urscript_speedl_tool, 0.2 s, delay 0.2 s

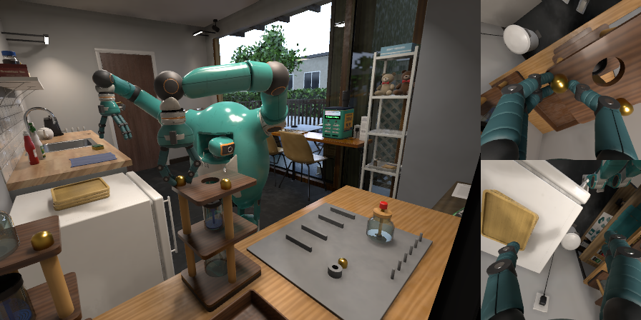R -557 158 1002, -1 100 0, 95 1 -31, 126, tips 0 -75 146, 12 74 147, -12 74 147. L -169 215 584, 0 100 0, 99 0 11, 22, tips 0 20 146, 12 -19 147, -12 -18 147. Base. Camera 1315, -1 28 96, 100 5 0

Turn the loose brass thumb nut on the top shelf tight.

speedl(in_tool([0.000, 0.000, 0.000, 0.00, 0.00, 0.00]), a=5) # right
rq_move(0) # right
set_thumb([0.000, 0.000, 0.000]) # right
set_index([0.000, 0.000, 0.000]) # right
set_middle([0.000, 0.000, 0.000]) # right
speedl(in_tool([0.000, 0.001, 0.002, 0.00, 0.00, 1.00]), a=5) # left
rq_move(245) # left
set_thumb([0.000, 0.000, 0.000]) # left
set_index([0.000, 0.000, 0.000]) # left
set_middle([0.000, 0.000, 0.000]) # left
set_base([0.000, 0.000, 0.00])
